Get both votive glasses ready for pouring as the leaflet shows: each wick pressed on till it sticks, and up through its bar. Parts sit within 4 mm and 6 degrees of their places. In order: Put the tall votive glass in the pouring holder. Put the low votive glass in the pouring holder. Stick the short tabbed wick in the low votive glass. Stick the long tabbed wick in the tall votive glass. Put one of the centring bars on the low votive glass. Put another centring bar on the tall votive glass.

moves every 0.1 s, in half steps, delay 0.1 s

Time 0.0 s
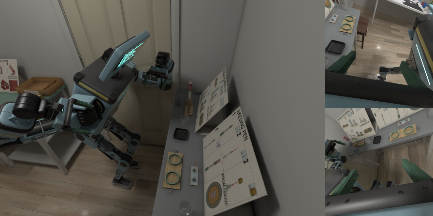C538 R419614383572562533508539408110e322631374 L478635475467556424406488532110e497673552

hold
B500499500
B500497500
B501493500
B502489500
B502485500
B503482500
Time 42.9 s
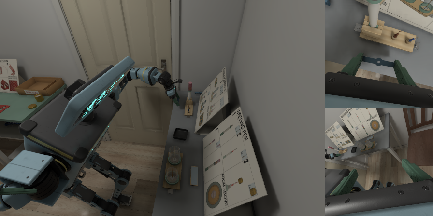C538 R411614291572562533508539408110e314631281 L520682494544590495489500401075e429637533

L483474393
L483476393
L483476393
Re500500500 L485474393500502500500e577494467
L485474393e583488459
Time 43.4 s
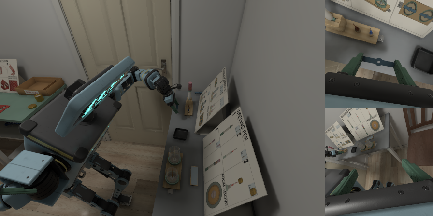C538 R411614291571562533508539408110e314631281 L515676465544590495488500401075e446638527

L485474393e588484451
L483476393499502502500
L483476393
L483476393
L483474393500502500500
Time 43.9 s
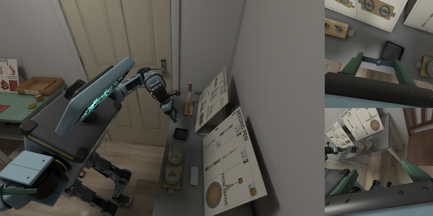C538 R411614291572562533508539408110e314631281 L511669436543590495487500401075e470633510

L483474393
L485476393e562470404
L485474393498502499500
L483474393
L483476393
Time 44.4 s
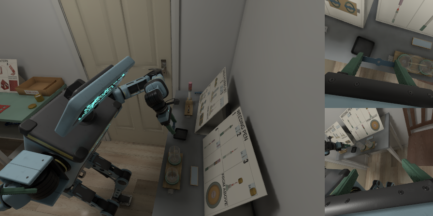C538 R411614291571562533508539408110e314631281 L507662407544590494486500401075e488626483

L482474394500502500500
L482474394e515454395
L482474394e503442398
L485476393e497454400
L483492393497502501500
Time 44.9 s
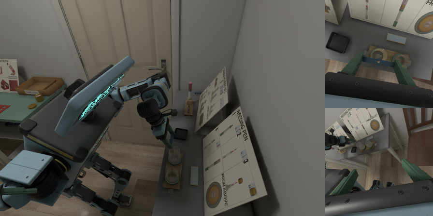C538 R411614291571562533508539408110e314631281 L503655379543590494485501401075e492615454

L485510398
L488542422500502500500
L491566446
L497566471
L498548490
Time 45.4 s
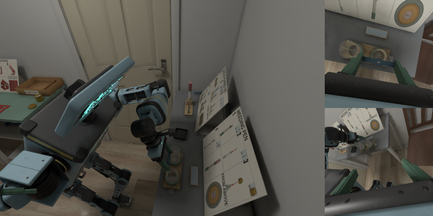C538 R411614291571562533508539408110e314631281 L500664358543590494484501401075e492620436

L500524500
hold
hold
hold
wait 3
L512502499
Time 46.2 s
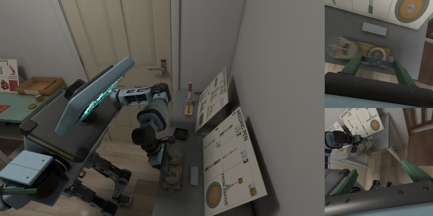C538 R411614291572562533508539408110e314631281 L500668357543590493484500401075e492622436

L521504497
L517506497
L508506497
L503510499
L500516500
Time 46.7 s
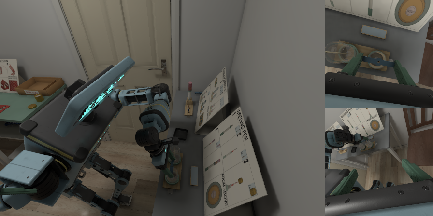C538 R411614291572562533508539408110e314631281 L503670357543590493484500401075e492623436

L500524500
L502532501
L500534500
L500532500
L500522500
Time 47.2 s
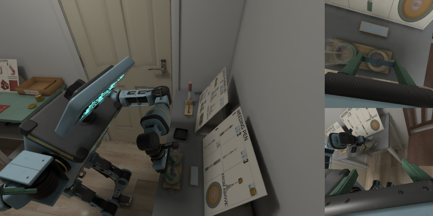C538 R411614291572562533508539408110e314631281 L503678357543590493484500401075e493627436

L500514500
L500506500
L500504500500500500513
hold
hold
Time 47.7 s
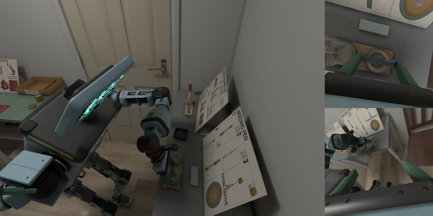C538 R411614291572562533508539408110e314631281 L503680357543590493484501401088e493629436

hold
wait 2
L500480500
L500458500
L500428500e493458501
L502410505e491446509
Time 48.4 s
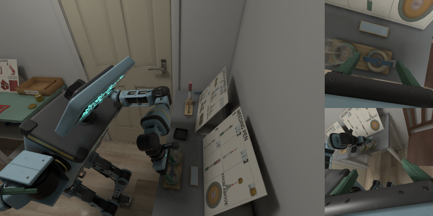C538 R411614291572562533508539408110e314631281 L503674357543590493484500401088e493624437

L507402526
L514412552
L522434576500496500500
L527454592500494500478
L531472603500494500500
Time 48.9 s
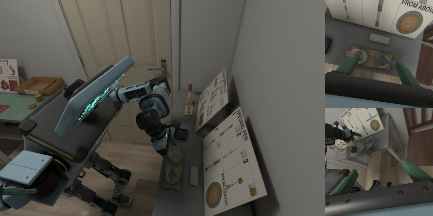C538 R411614291572562533508539408110e314631281 L507652369543590494486500401088e492614451

L533482607501494498500
L533488607501494498500
L531488606500494500500e481506598
L531488608500494500500e474504595
L531488608500492500500
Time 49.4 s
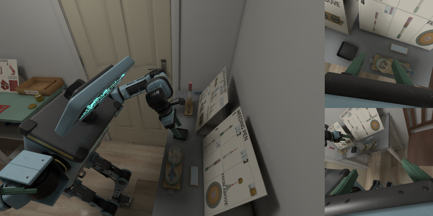C538 R411614291572562533508539408110e314631281 L515647398544590496491500400066e487616478

L533488607500492500500
L533490607503494499500
L533488607503494499500
L531488608500492500500
L532488608500492500500e453514570
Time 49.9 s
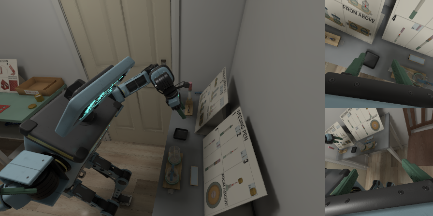C538 R411614291572562533508539408110e314631281 L523644427545589499497500400066e477621500

L532490608501492498500e454510560
L531488606501492498500e454512555
L531488606500494500500
L533488607500494500500
L532490608501492498500
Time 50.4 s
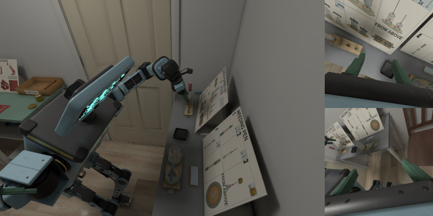C538 R411614291572562533508539408110e314631281 L532641456545589501503500400066e465625513

L531490608501492498500
L531490606501492498500
L533492607500492500500
L535494608500494500500
L536496606501494498500e483500512
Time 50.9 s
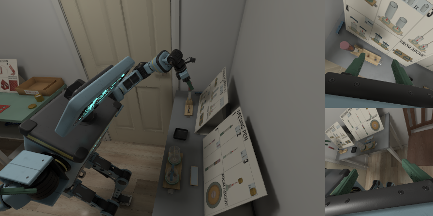C538 R411614291572562533508539408110e314631281 L540638485545589504510500401066e458628519

L536496606501494498500
L534498605501494498500
L537504604501494498500
L539518600501494498500
L537534595501494498500
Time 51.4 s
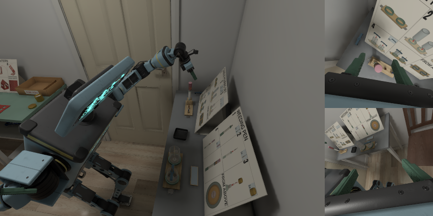C538 R411614291572562533508539408110e314631281 L549639514546589507515500401066e458628520

L533558582501494498500
L527578565501494498500
L521594547
L517602533501496498500
L511604522
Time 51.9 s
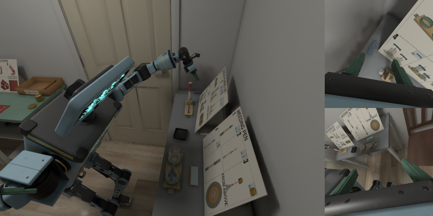C538 R411614291572562533508539408110e314631281 L556658532546588509519500402066e458634520

L507598513500498500500e491520509
L505574507500498500500e493510505
L504548502
L500524500
hold
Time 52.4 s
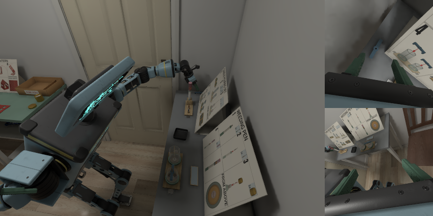C538 R411614291572562533508539408110e314631281 L558678535546588510521500402066e456637522

L500500500
hold
hold
L504516502500500500496
L508536502500502500500
L512552504500504500500
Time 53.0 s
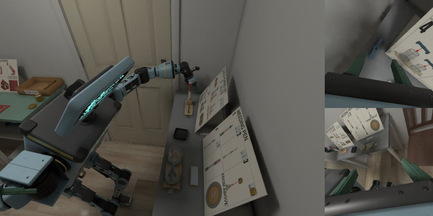C538 R411614291572562533508539408110e314631281 L559682535546588510521500402062e457638521

L510556503
L506548501
L502536501
L500520500
hold
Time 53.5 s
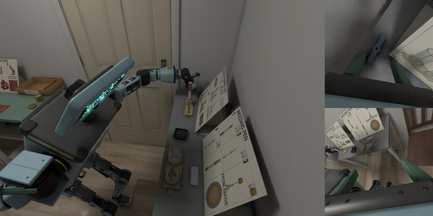C538 R411614291572562533508539408110e314631281 L560693536546588509520500402062e458641520

L500500500
L499500502502502501460
L499500502502502501460
L500500500500500500460
L501500498500500500470
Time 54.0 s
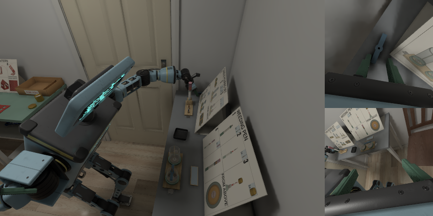C538 R411614291572562533508539408110e314631281 L560693536546588509519500402024e458641520

hold
L500500500
hold
L500500500500500500495
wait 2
L500480500
L497458501
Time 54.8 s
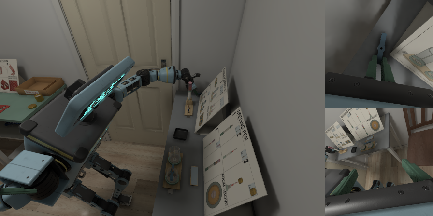C538 R411614291572562533508539408110e314631281 L560692536546588509519501402011e458641520

L494428499
L492406498
L491394495
L491392495
L488392487
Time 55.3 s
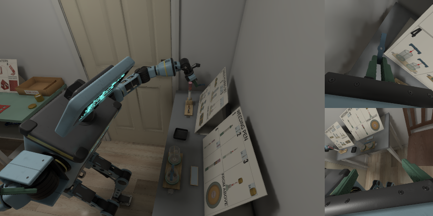C538 R411614291572562533508539408110e314631281 L558667535546588509518501402011e458635520

L484394478
L480402460500504500500e497468496
L475414443500512500500
L470434426500524500500
L469454415499534502500
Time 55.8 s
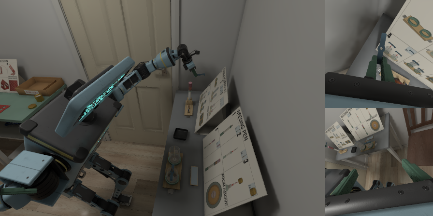C538 R411614291572562533508539408110e314631281 L552643522547588505509501400011e457628520

L467472407499538502500
L464484399498538499500
L462496393498538499500
L461502391499540502500
L462506389499538502500
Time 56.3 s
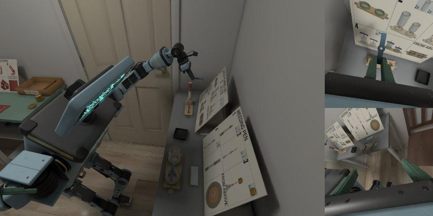C538 R411614291572562533508539408110e314631281 L543638495546588489475501403011e454629522

L461508391499538502500e497498501
L464510399499538502500
L467510407497538501500
L469514415497538501500
L471512420500540500500
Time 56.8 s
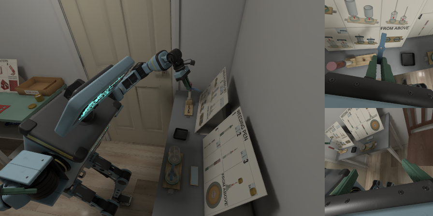C538 R411614291571562533508539408110e314631281 L533641469539588474443501418011e456629521

L471512420500540500500
L468514417499538502500
L468514414499538502500
L468514414500540500500e522494482
L466516413500540500500e523492480
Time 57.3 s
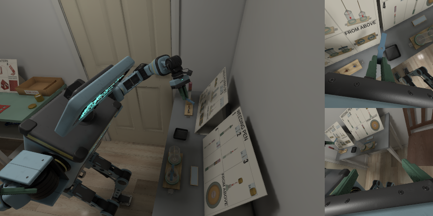C538 R411614291572562533508539408110e314631281 L525644447527589462417501444011e461629517

L465518410500538500500
L464520408499538502500
L461520404499538502500
L460520401500538500500
L460520399498538499500e543494450
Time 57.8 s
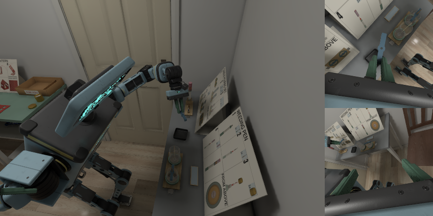C538 R411614291572562533508539408110e314631281 L515649421511589455403500476011e472628508

L460522397498538499500
L460522397500536500500
L462528402500534500500
L468536414499532502500
L476534436499524502500
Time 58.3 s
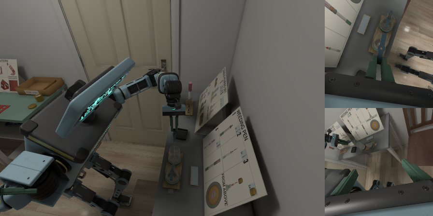C538 R411614291571562533508539408110e314631281 L505657395496589454400500509011e484629491

L486526461498516499500
L495514484
L498504495500502500500
hold
hold
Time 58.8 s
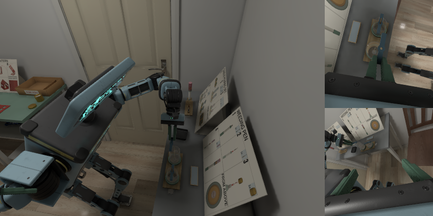C538 R411614291572562533508539408110e314631281 L504660390492588454401500517011e487631487

hold
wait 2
L512502499
L523504498
L520506497
L510506498
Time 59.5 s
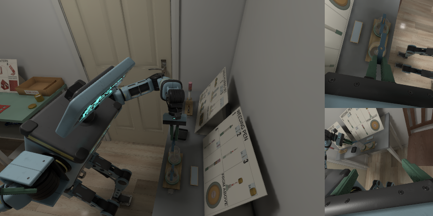C538 R411614291572562533508539408110e314631281 L507661389492588454401500516011e487631486

L503510499
L500516500
L500526500e498502504
L500532500e498504504
L500534500e498516508
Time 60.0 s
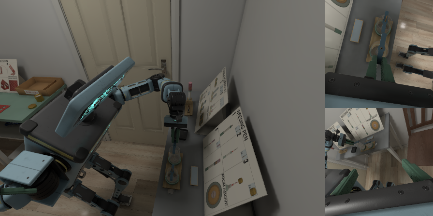C538 R411614291572562533508539408110e314631281 L507666389492588454401500516011e487632486

L499532502e499520506
L500522500e500508500
L500512500e499504502
L500508500
L500504500500500500521
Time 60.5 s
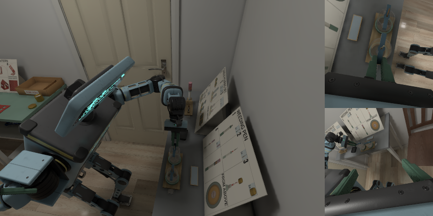C538 R411614291572562533508539408110e314631281 L507671389493588454401500516011e487635487

hold
hold
hold
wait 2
L500506500
L503506499
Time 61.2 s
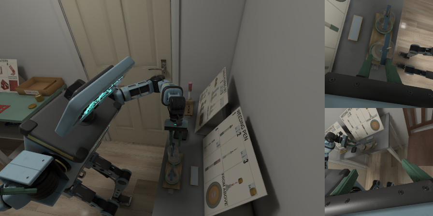C538 R411614291572562533508539408110e314631281 L507671389493588453401500516032e487635487

L504506497
L504506497
L503504499
L503504499
L504504497
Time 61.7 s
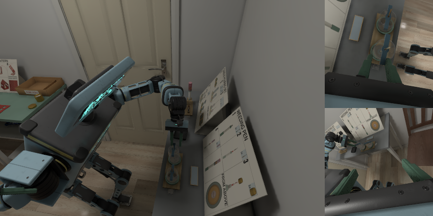C538 R411614291572562533508539408110e314631281 L509671389492588454401500516032e487635486

L504504497
L503504499
hold
hold
L498498499
